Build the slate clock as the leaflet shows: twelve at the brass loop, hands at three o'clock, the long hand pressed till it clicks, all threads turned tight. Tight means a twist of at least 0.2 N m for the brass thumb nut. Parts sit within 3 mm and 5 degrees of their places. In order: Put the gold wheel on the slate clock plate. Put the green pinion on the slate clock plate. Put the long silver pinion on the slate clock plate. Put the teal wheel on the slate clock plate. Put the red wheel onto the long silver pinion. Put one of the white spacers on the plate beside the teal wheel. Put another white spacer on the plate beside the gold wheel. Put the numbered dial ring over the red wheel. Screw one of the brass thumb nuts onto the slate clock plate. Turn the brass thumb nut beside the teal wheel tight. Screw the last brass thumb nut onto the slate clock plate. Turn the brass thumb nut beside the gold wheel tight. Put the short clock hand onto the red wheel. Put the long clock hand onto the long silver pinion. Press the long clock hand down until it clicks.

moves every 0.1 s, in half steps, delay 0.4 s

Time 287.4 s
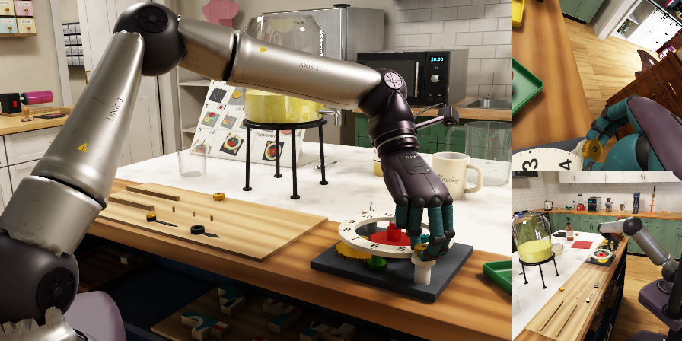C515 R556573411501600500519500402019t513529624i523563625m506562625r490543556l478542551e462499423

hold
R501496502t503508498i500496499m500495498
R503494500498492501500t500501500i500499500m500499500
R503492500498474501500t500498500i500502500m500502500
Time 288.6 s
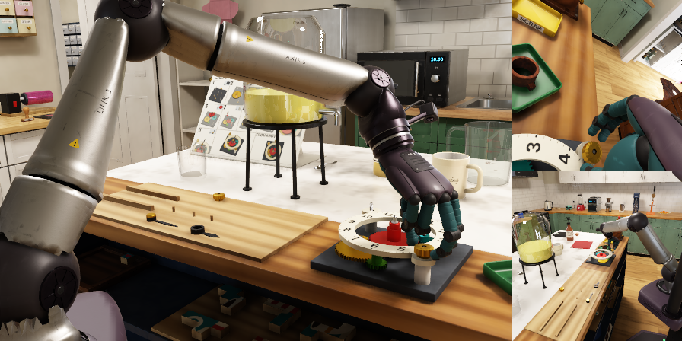C515 R557572411500600501557500418036t514522624i524571625m506573625r490543558l478541552e458493419

R499496498499402498500r500500502l500500502
R500496497499410498500
R500494497500416497500r500500501l500501501
R500494497502416499500
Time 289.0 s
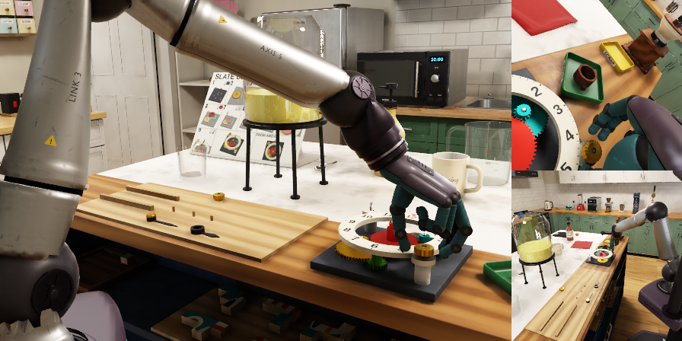C515 R556572412499600500598501480037t514521624i524573625m506573625r490541564l479538557e452481399

R500494497502412499500
R499496498502410499500
R499496498503398500500
R500496500503380500500
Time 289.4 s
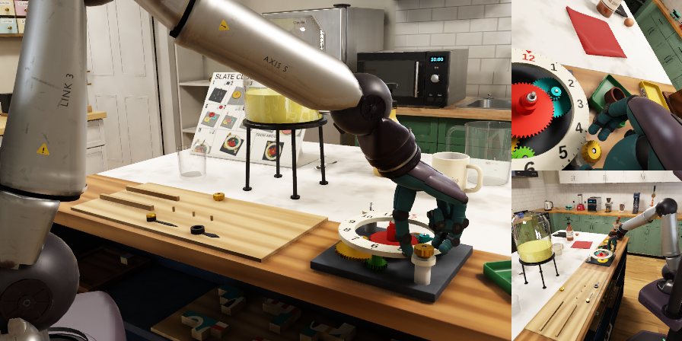C515 R556572412499600499595501532037t514521624i524573625m506573625r490540566l479539559e456478382

R500496500503366500500
R499498498503358500500e614564460
R498498497504354502500
R499498496504354502500
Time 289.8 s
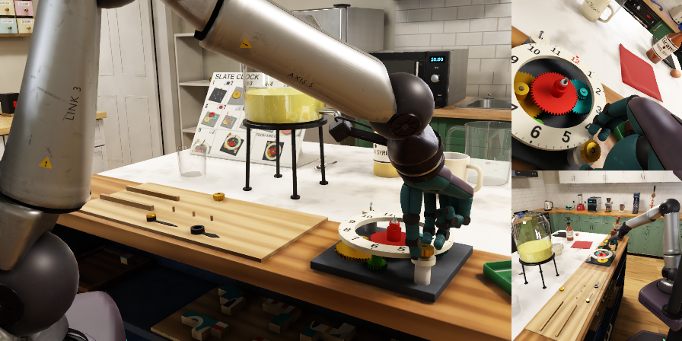C515 R556572411500600498564501577037t514521624i524573625m506573625r490540566l479539559e464479370

R499500496502354503500
R498500494500354503500
R499500496500366503500
R498500497500390503500
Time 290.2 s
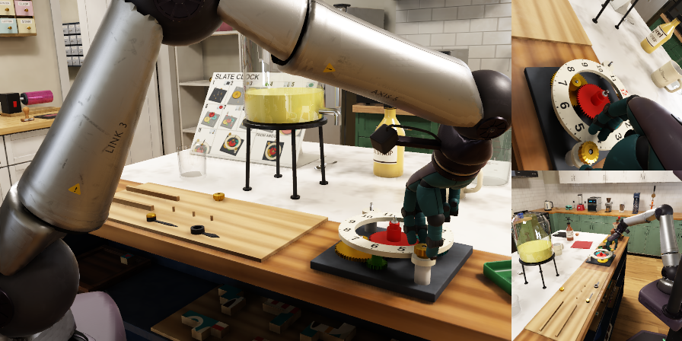C515 R556572412501600499486501599037t514521624i524573625m506573625r490540566l479539559e481489363

R498500497500424503500
R498500497498458501500
hold
hold
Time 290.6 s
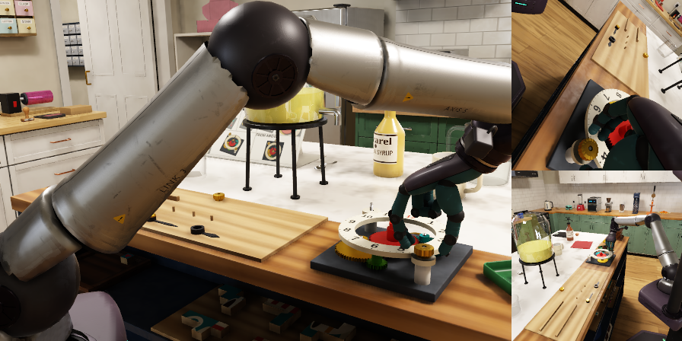C515 R557572412501600501418500557037t514521624i524573625m506573625r490540566l479539559e499504366

hold
hold
R496500498t501505500i500496500m500495500
R496504498
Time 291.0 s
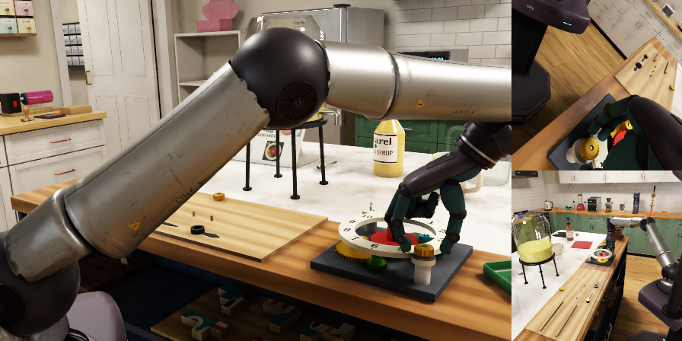C515 R557572412500600500406500534037t514521624i524573625m506573625r490540566l479539559e504510371

R496504498t500505500i500496500m500495500
R498504497t500504500i500496500m500495500
Rt500504500i500496500m500495500
Rt500504500i500496500m500495500
Rt500504500i500496500m500495500
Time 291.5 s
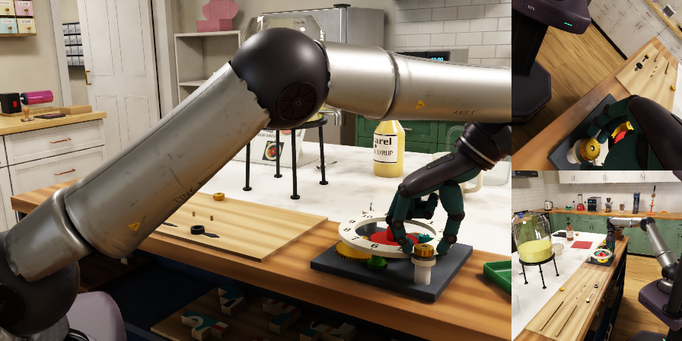C515 R556572411500600500406500534029t515525624i524569625m506569625r490540566l479539559e504510372

Rt500501500i499500500m500499500
R499500498500506500500t500506498i499498499m500498498r500500499
R499500498500512500500t501512496i499496498m500495497r500500497l500500497
R499500498500524500500t501514496i499494498m500493497l501500497
R497498500500536500500r500500497
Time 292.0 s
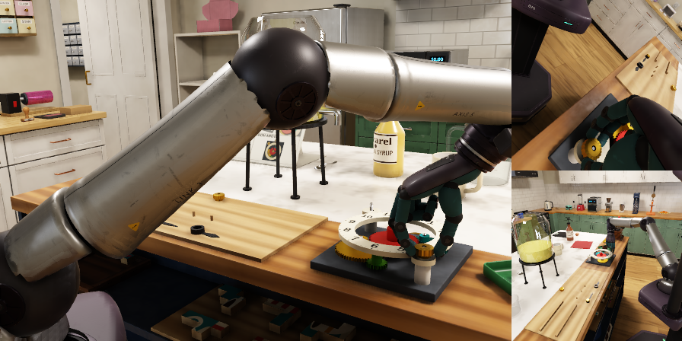C515 R556573411500600500406500534021t515528625i524565625m506564626r490540566l479539559e504510371

R497498500500556500500t501508498i500496499m500495498r500500497l501501498
R497498500500572500500l500500498e463456470
R497498500500592500500r500500497l500500498
R497498500502606499500m500496499r500500497l500500498
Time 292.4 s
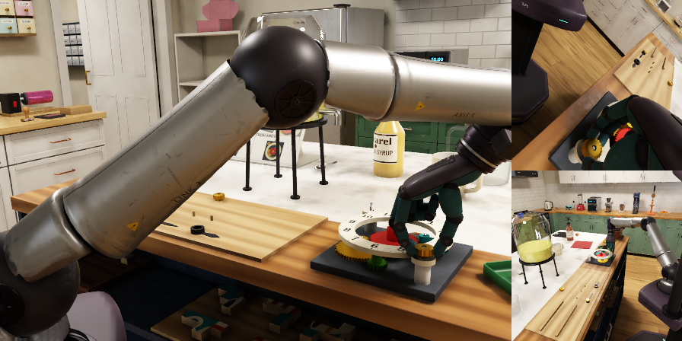C515 R556573411500600500408500540019t515530624i523565625m506564625r490540564l479539557e503509370

R497498500502616499500
R497498500502618499500t502511497m500495498r500501497l500501498
R497498500500620500500t502512497i499496499
R497498500500620500500t503514496i499495499m499494498
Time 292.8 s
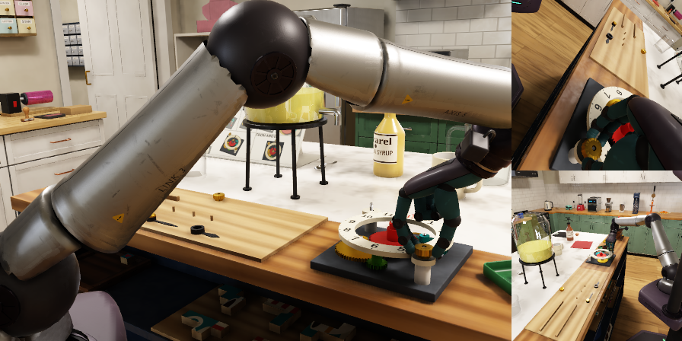C515 R556573411500600499431500572020t515529624i524564625m506563625r490540561l479539555e498502365

R498498501502620499500r499501499l500501499
R498498501500618497500
R498498501499614498500r499501499l500501499
R498498501499608498500
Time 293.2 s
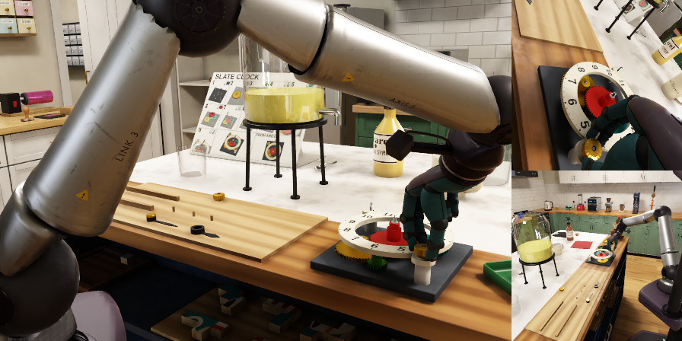C515 R556573411500600500493500600020t514529624i524564625m507563625r491541557l479540552e483490362

R498498501499598498500
R498498501499590498500
R498498501499582498500
R498498501499580498500
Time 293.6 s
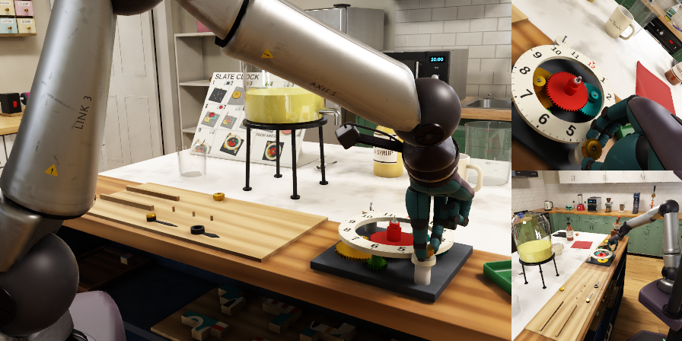C515 R556573411499600500559501580019t515529624i524564625m506562625r490542556l478541551e467481367

R500498503499578498500
R500498503499580498500e471514597
R500498500497588500500
R500498500496602498500
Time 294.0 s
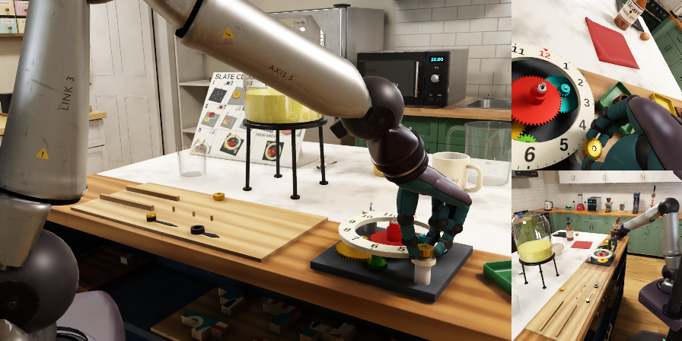C515 R556573411499600500593501536019t515529624i524564625m506563625r490542556l478542551e458478378

R500496500494606499500
R500496500494600499500
R500496500494582499500t507513497r500501500
R500496500497564500500
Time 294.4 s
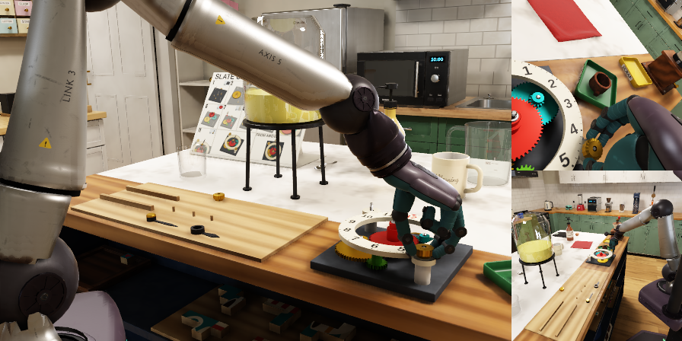C515 R556573411499600502599501489019t513530624i524563625m506563625r490542556l478542551e453479393

R499496498497542500500t509514497m500493497
hold
R501498502t510514497m500495498
hold
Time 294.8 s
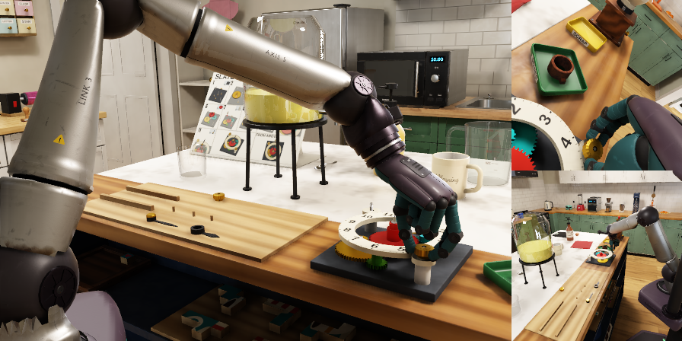C515 R556573411500600501577501436019t511530624i524563625m506564625r490542556l478542551e453487411

Rt511514496
hold
Rt508509498i499497499m500497499
R501496502498498501500t502502500i500499500m500499500
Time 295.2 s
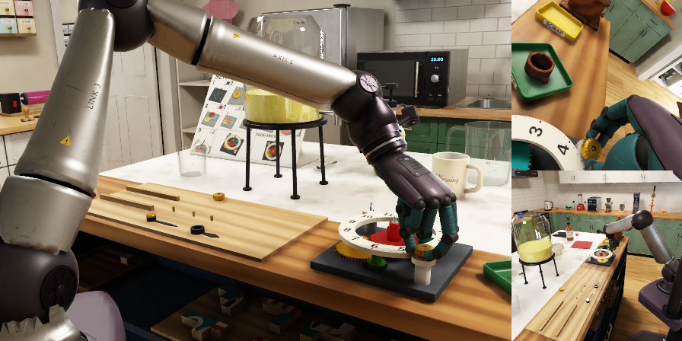C515 R556573411500600500564500423018t511530624i524563625m506562625r490543556l478542551e454490416

R501494502498490501500t500498500i500502500m500501500
R501492502498468501500t500497500i500504500m500504500
R500492500499440498500t502494500i500507500m500507500r500500501l500500501
R499494498498404497500t504492500i500507500m500510500r500499502l500498504
R496496498498382497500t504494500r500498506l500499503
R496498498499388496500t503498500m500503500r500499504l501498505
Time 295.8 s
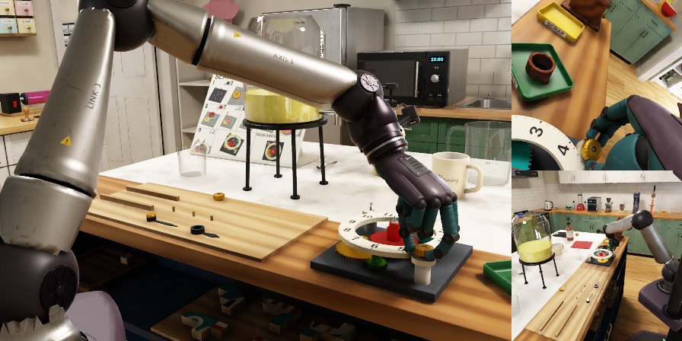C515 R556573411500600500566500425022t510528624i524564625m506563625r490543556l478542551e454490415

R499496498499406496500l501500503
R499496498499422496500r500500502l500500503
R499496498499428496500l500500502
R498496497500430497500r500500502
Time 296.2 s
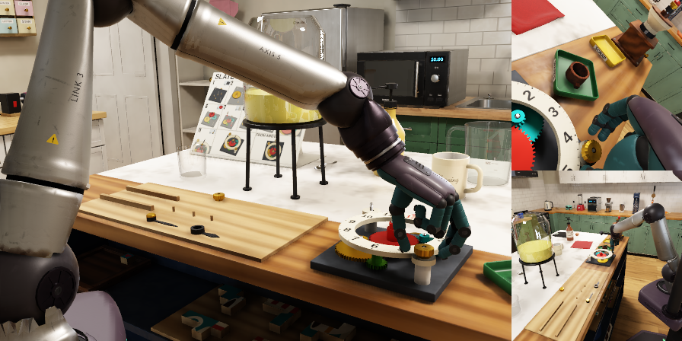C515 R556572411500600500596500471038t514520624i524572625m506573625r490541560l478540554e451482403

R499496496502430496500r500500502l501500501
R499496496503430498500r500500502l501500501
R499496498503432498500
R499496498503430498500r500499501l500499501
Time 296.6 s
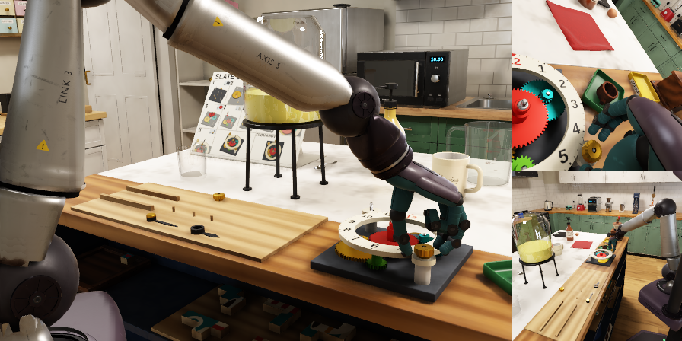C515 R556572411502600500598498518037t515521624i524572625m506573625r490541563l478540558e454478386

R499498498503426498500r500499501
R500496497503440498500
R499496498503464498500
R497498500502484499500
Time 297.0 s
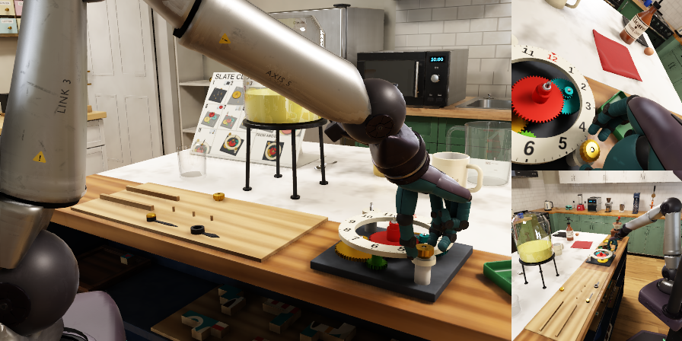C515 R556572411503600502583496555037t515521624i524572625m506573625r490541565l479540559e459478373

hold
hold
hold
hold
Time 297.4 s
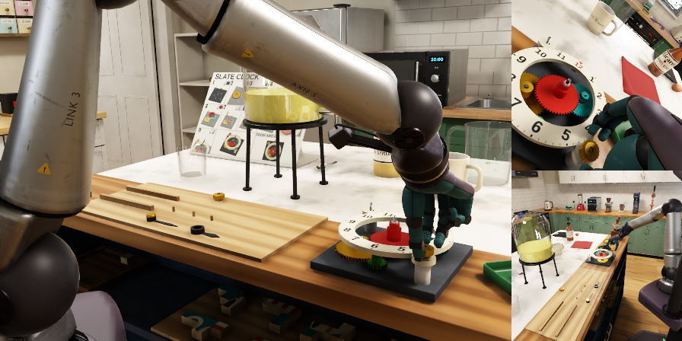C515 R557572411504600504562495578037t515521624i524572625m506573625r490540566l478539560e465480365

Rt500501500
R499502498t500505500i500496500m500496500
R499504498
R499506498m500495500
Rt500504500i500496500m501495500
hold
Rt500499500i500497500m500495500
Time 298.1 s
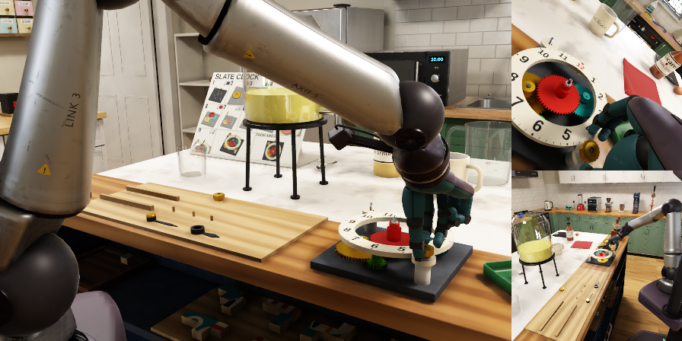C515 R557572411504600504561494579035t515522624i524571625m506572625r490540566l478539560e466480365

Ri500496500m500495500
Rm500495500
Ri500496500m500499500
Rt501505499i499499500m500498499
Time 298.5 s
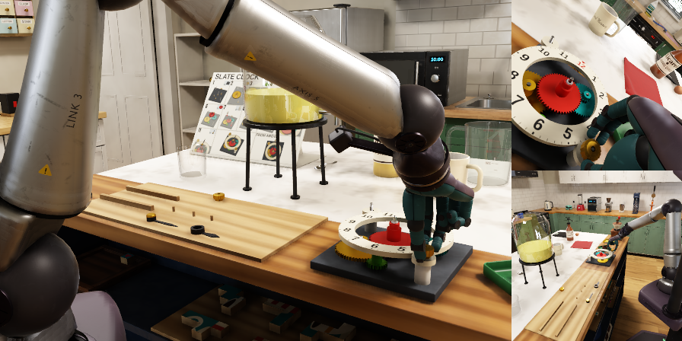C515 R557573411503600504561495579025t515526624i524566625m507566625r490540566l478539560e466480364

Rt502514497i499495498m499494497r500501498l501501498
Rt502518495i498493497m499492496r500500497
Rt502520494i498491497m499490496r500500497l501501497
Rt502522493i498489497m500489496r500500497
Ri499489496m500490496r500500497l500500498
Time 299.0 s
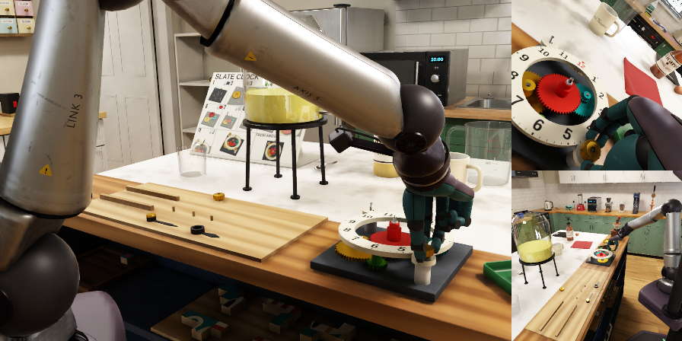C515 R557573411504600504561494579022t515526624i524563625m506562625r490540566l478539560e466480364

Rt503523493i499488496m500489495r500500497l500500498
Rr500500497l500500498
hold
Rr500501497l500501498
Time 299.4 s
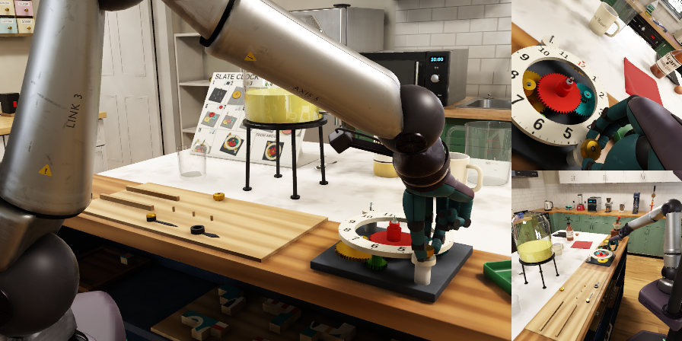C515 R557573411504600504561495579018t514528624i523563625m506560625r490540562l479540556e466480364

hold
R497500502
Rr500501499l500501498
hold
Rt503526491i497487496m499488495r500501499
